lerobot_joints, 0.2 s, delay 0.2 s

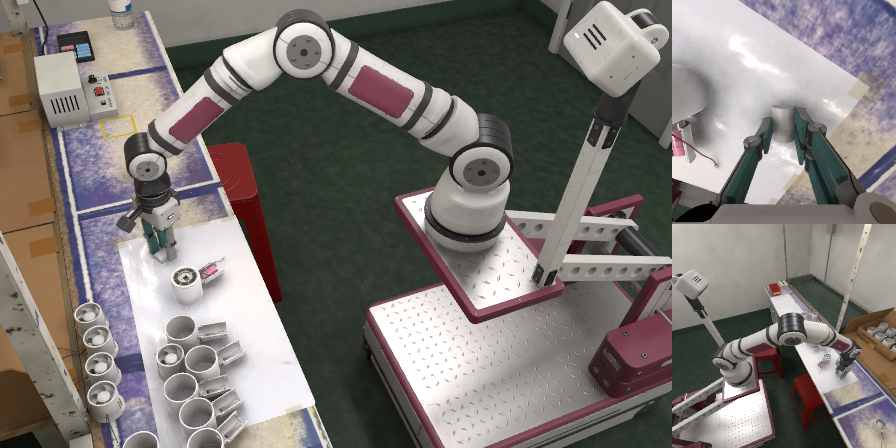R joints 28 54 18 79 -20 50 147, 917 -189 770, 1 -1 -100, 48 -88 1, 27. Torso joints 312. Camera 967 771 1778, -29 -64 -71, -92 38 4
{"j1.pos": 28.4, "j2.pos": 53.8, "j3.pos": 18.2, "j4.pos": 78.9, "j5.pos": -19.6, "j6.pos": 49.8, "j7.pos": 146.6, "grip.pos": 22, "t1.pos": 311.6}

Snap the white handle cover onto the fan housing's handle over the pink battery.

{"j1.pos": 28.4, "j2.pos": 52.5, "j3.pos": 18.4, "j4.pos": 78.7, "j5.pos": -19.0, "j6.pos": 51.4, "j7.pos": 146.0, "grip.pos": 19, "t1.pos": 311.6}
